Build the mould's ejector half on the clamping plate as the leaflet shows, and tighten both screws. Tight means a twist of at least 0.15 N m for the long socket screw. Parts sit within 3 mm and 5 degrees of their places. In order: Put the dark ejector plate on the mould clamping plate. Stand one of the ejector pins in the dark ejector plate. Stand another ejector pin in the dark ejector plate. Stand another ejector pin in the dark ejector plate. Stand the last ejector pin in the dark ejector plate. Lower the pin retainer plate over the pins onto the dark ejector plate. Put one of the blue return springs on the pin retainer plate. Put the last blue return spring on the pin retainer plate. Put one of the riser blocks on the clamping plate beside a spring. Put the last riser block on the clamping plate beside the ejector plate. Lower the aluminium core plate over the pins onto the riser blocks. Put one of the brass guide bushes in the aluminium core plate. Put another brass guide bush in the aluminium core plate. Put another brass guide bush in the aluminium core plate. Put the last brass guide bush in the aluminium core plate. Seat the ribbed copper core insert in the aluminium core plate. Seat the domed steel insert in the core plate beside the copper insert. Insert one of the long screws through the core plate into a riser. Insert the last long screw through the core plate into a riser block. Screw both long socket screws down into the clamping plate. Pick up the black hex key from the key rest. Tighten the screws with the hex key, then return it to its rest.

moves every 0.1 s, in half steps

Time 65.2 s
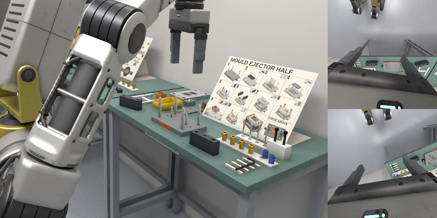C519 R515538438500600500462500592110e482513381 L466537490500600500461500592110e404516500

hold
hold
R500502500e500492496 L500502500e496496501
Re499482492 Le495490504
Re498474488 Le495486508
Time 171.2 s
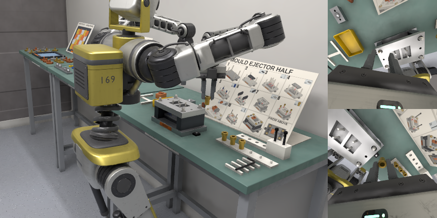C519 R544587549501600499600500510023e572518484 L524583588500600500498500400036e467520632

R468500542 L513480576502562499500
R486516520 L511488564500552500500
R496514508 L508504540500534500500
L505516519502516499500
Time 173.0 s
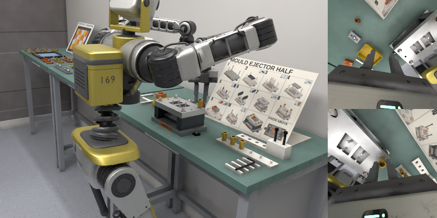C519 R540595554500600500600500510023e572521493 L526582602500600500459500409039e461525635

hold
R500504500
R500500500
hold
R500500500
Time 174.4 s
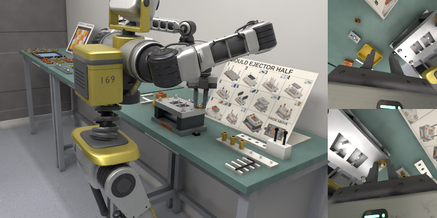C519 R540600554500600500600500510035e572524494 L526582602500600500459500409039e461525635

hold
R500496500
R500484500
R502472499
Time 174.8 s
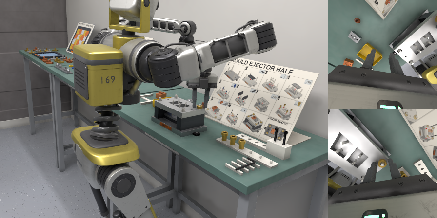C519 R540599554500600500600500510034e572523493 L526582602500600500459500409039e461525635

R507466491
R516470479
R533490456e511488445
R548514433500500500503
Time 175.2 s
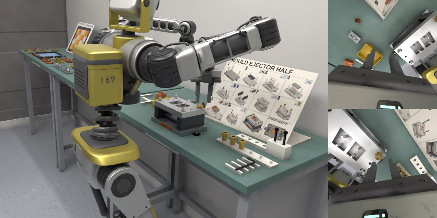C519 R543593550500600500600500510034e573520486 L526582602500600500459500409039e461525635

R561526418
R567532409
R570532406
R568532409498500501503
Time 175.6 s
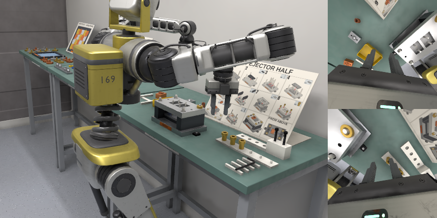C519 R557599531500600500600500510037e576525464 L526582602500600500459500409039e461525635

R557540423e493528413
R542548442e493526441
R524546468e498522471
R510536488e502516493
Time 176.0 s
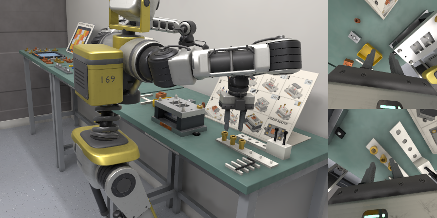C519 R567609518500600500600500510040e575531450 L526582602500600500459500409039e461524635

R503520497e501504504
hold
hold
hold
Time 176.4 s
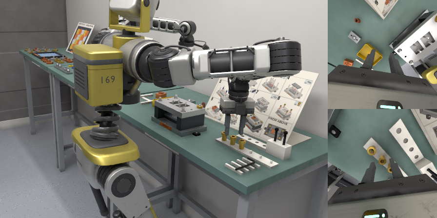C519 R567611517500600500600500510040e575532450 L526582602500600500459500409039e461525635

R500508500
R500518500
R500522500
R500518500
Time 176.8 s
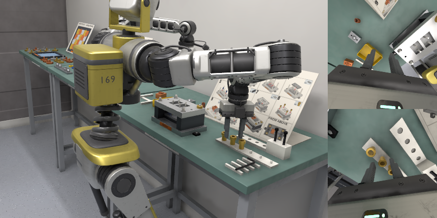C519 R567615517500600499600500510040e576533451 L526582602500600500459500409039e461525635

R500510500
R500504500
hold
R500500500500500500472
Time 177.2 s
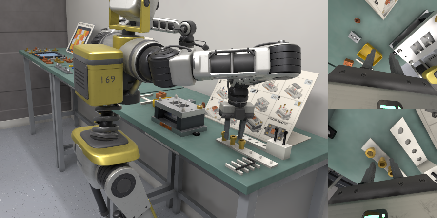C519 R567616517500600500600500510040e576534451 L526582602500600500459500409039e461525635

R500500500
hold
hold
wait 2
R500484500
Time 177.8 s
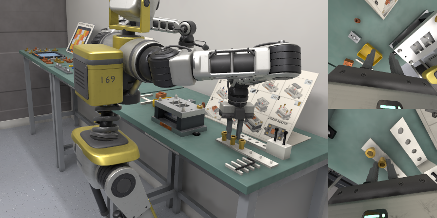C519 R567616517500600499600500510023e576534451 L526582602500600500459500409039e461525635

R498466501
R486444509
R468430518
R438434534
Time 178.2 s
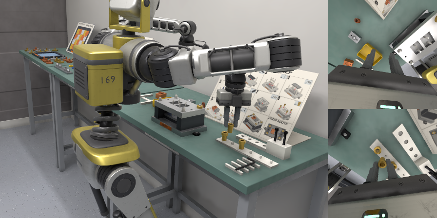C519 R562603520500600500600500510023e575529451 L526582602500600500459500409039e461525635

R413448547e503458567
R401456556e502456587
R398456559e495456596
R396456558e486458601
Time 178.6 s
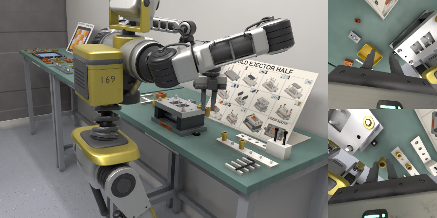C519 R541593532501600499600500510023e575520469 L526582602500600500459500409039e461525635

R399458555e477460600
R414464549
R431476538
R458498524
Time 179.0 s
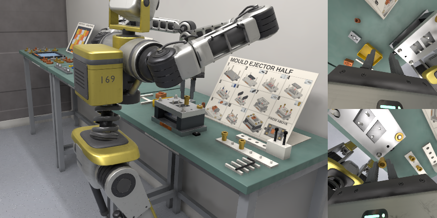C519 R524587541500600499600500510023e570513488 L526582602500600500459500409039e461525635

R479514512
R493514505
hold
hold
hold
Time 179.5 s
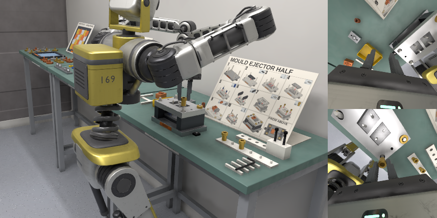C519 R522589542500600500600500510023e569514491 L526582602500600500459500409039e461525635

hold
R502502499
R502508499
R500516500
R500522500
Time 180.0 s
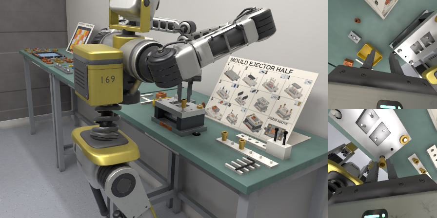C519 R523591542500600500600500510023e569514492 L526582602500600500459500409039e461525635

R500524500
R500524500
R500520500
R500512500
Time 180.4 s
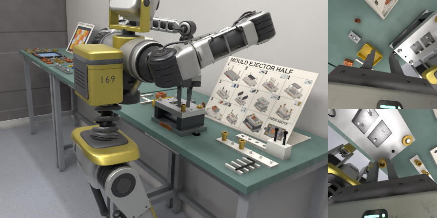C519 R523596542500600499600500510023e570517493 L526582602500600500459500409039e461525635

hold
hold
hold
R500508500
R500518500
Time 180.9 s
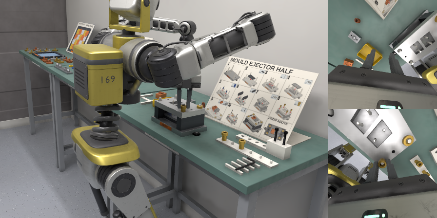C519 R522597542500600500600500510023e570517494 L526582602500600500459500409039e461525635

R500520500
R500516500
R500508500
hold
hold
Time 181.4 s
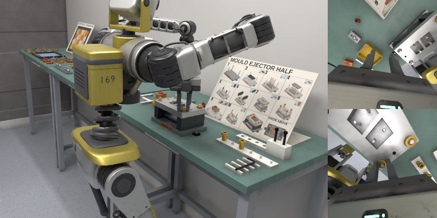C519 R523600542500600499600500510023e570519495 L526582602500600500459500409039e461525635

R500502500500500500511
R500500500
hold
R500496500
